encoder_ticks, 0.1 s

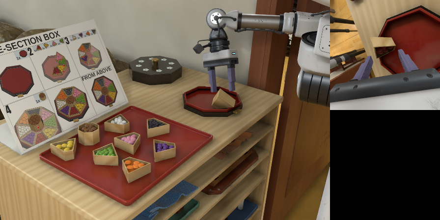R joints 77 95 -89 108 -62 100 -53, 605 -133 74, -35 23 -91, 93 -3 -36, 66. Torso joints 615. Base. Camera -80 922 630, 59 -66 -46, -74 -67 1
2920,3132,1033,3275,1339,3181,1445,66,615,0,0,2048

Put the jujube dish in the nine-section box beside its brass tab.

2882,3135,991,3192,1424,3216,1414,66,614,0,0,2048
